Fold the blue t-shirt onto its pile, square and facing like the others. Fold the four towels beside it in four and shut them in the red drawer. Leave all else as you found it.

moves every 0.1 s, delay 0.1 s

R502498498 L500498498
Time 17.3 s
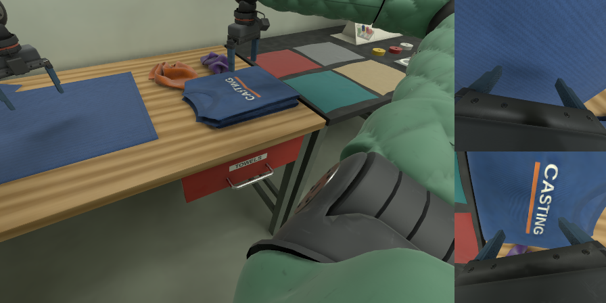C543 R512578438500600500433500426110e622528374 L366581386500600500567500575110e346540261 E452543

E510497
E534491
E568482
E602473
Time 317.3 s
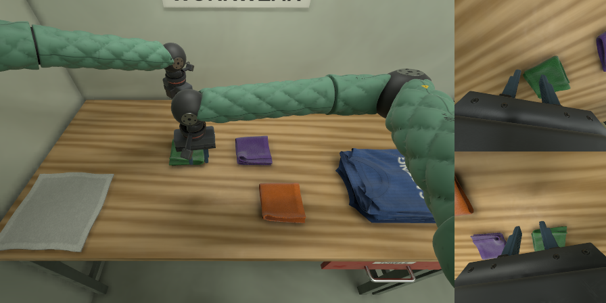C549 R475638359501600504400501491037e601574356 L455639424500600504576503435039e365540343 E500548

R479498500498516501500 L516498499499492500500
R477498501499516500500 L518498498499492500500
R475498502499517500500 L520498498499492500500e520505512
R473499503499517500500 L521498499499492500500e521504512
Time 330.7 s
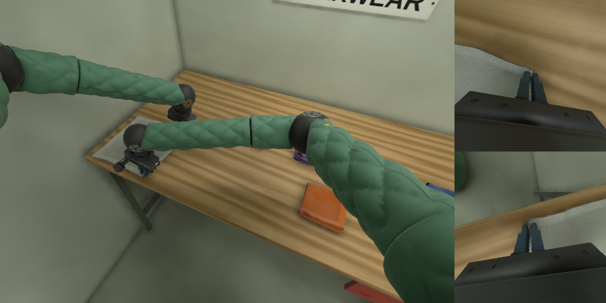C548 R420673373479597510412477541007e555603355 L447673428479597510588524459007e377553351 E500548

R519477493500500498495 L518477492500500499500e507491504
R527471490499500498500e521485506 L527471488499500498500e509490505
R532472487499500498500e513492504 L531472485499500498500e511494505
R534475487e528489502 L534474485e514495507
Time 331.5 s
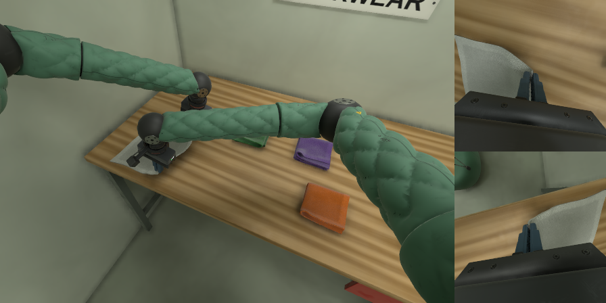C549 R440657365482598508411480541003e575594357 L466657420482598508589519459006e382544353 E500548

R538487483e532495496 L537487484e521502510
R537489483499500498500e532495495 L537489484499500498500e523503509
R538490483e533495493 L538490483
R537491484499500498500e533497492 L537491484499500498500
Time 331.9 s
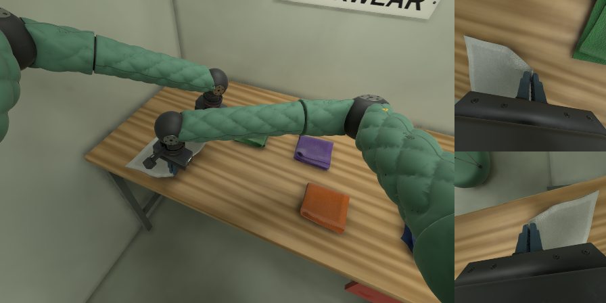C549 R456652358484598508411482541003e590590355 L482652413484598507589517458006e390542355 E500548

R538492484499500498500e533496491 L537491484
R538493483499500498500e532494491 L537493483499500498500
R539493483499500498500 L539493482499500498500
R538493482499500497500 L538493482499500498500
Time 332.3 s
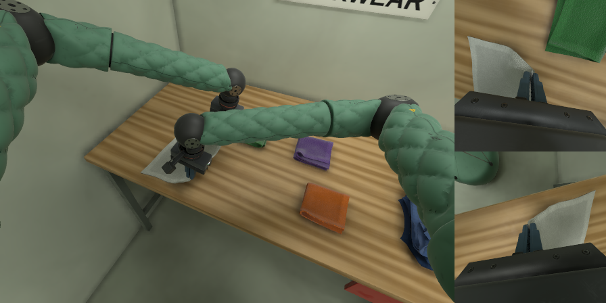C549 R471649352486599507410485541003e603588352 L497649407486599506590515458006e398541358 E500548

R538495482498500497500 L538494483499500498500
R538495482 L538495482499500498500e527508507
R538496482499500498500 L537496482499500497500e529507507
R537496482499500497500 L537495482
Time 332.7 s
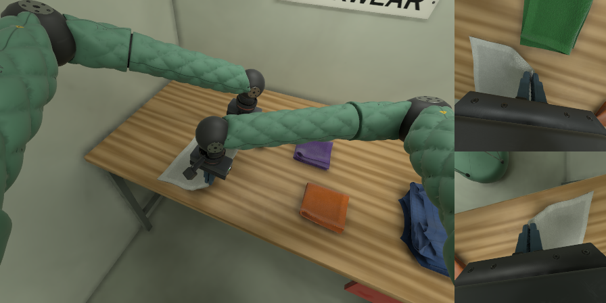C549 R486647345489599505410488542003e617586346 L512647400489599505590512458006e407542361 E500548

R537497481499500497500e532494483 L536496482499500498500
R537498481499500497500e533492482 L537497481499500497500
R536498482499500497500 L536497482
R535497482498500497500 L536497482500500497500
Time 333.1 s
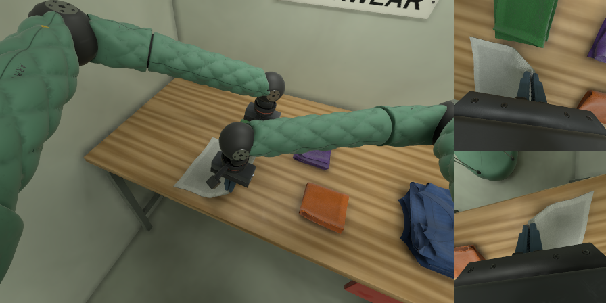C549 R502646338492600504410491542003e630583339 L527646393492600503590508458006e417543363 E500548

R536497481 L536497482499500497500e529509503
R535498482499500498500e532493476 L534498483
R528499486499500497500 L528498486499500498500e524509502
R519497490 L519496490e517511502
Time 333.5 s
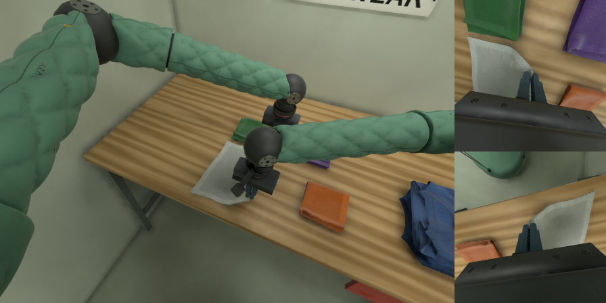C549 R517644331495600502409494542003e644580330 L542644386495600502591505458006e428543365 E500548

R509501494e510499491 L508500493
R501499498 Le506505500
hold
hold
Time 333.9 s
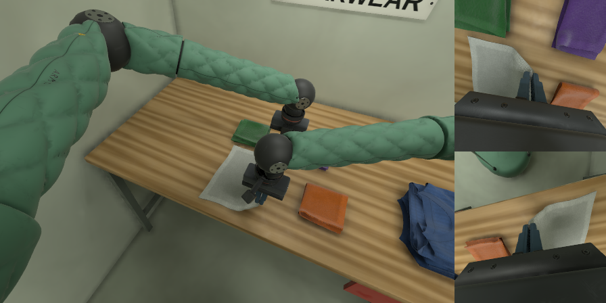C548 R522645329496600502409496542003e648579327 L547645383496600502591504458006e431546365 E500548

hold
hold
R499499498 L499499498
R498499498 L498500498
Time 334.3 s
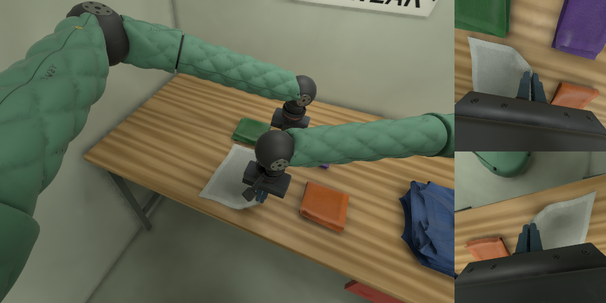C548 R522644329496600502409496542003e648578327 L547644383497600502591504458006e432544365 E500548

hold
hold
hold
hold
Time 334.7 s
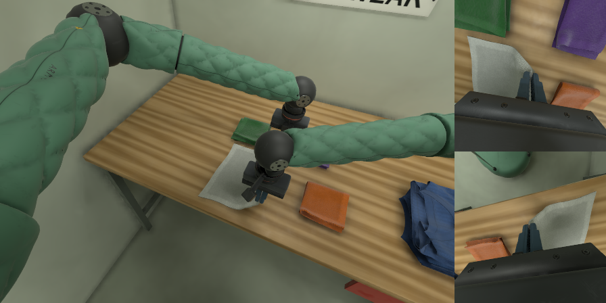C548 R522644328496600502409496542003e648579327 L547644383497600502591504458006e432544365 E500548

hold
R498499499 L498498499
R493498502499500498500 L494497501499500498500
R486498505498500496500 L488497504498500496500
R479497508497500493500 L481497508497500494500
R475497510496500491500 L477497510497500492500
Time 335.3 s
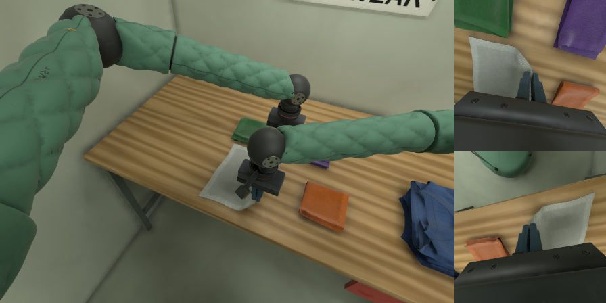C548 R518644330500600500409500542003e643579331 L544644385500600500591500458006e427545365 E500548

R473497511496500491500 L476497511496500490500
R474499511496500490500 L476498510496500490500e465517495
R475501510496500490500 L478501509495500490500e468520494
R476503510495500489500 L479502509495500490500e469524493
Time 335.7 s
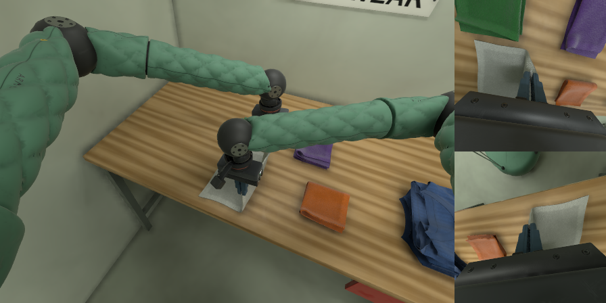C549 R508643335514599494410515542003e628579342 L535643389513599494590486458006e413550363 E500548

R476506510495500489500 L478506509495500489500e467528491
R475508510495500489500e455501521 L478509509495500488500e468530490
R475510510495500489500e452493521 L478510510495500488500
R477510510495500488500e450480522 L479511509495500488500
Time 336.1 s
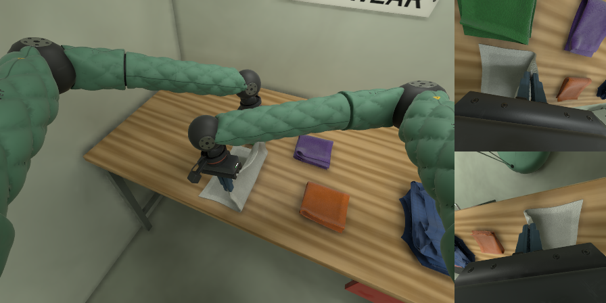C549 R499646339528595486414532540003e609579352 L527646393528595487586469460006e398558359 E500548

R479511509495500488500e448472521 L481511508495500488500
R480513508495500487500e446477518 L481514507494500487500
R480515508495500488500e445479515 L483515507494500487500
R481516508495500488500e447486511 L484517507494500488500
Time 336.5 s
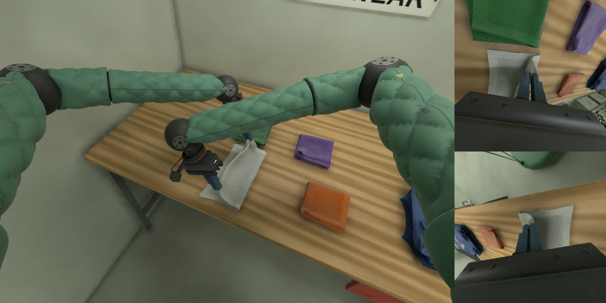C549 R491652343545587479421549537003e589569360 L519652397544587479579451463006e387570354 E500548

R482517508495500489500e448491508 L485517507495500489500
R484517507495500491500e451494505 L486517506496500490500
R485518508496500492500e457504502 L486519506496499491500
R485517507497500493500e462513500 L487517506497499492500
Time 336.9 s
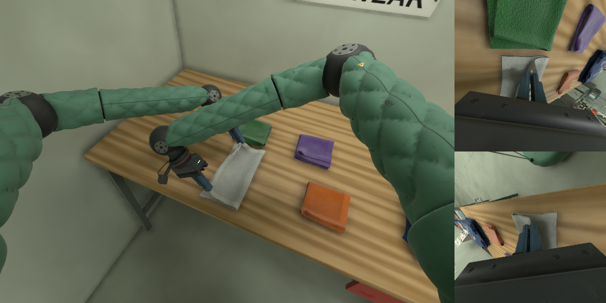C549 R483660347557577473430563533003e568563364 L513660400557578473570437467006e380583347 E500548

R489515504498500494500e472518498 L489515504497500494500
R492510503499499496500e480514498 L493511503
R497504501e488507499 L498503501500500499500
R500502499e495508499
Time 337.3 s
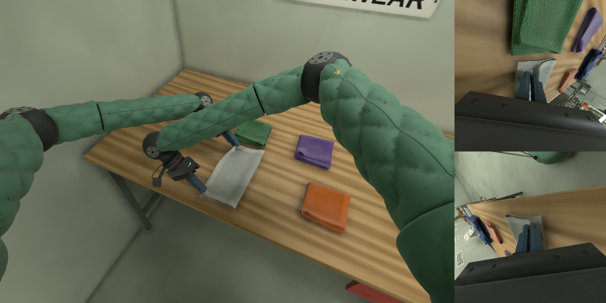C549 R479666349563572471435569530003e557567363 L509666402563572471566431469005e378591344 E500548

Re499506499 L501498499
L501498499500500500500
hold
hold
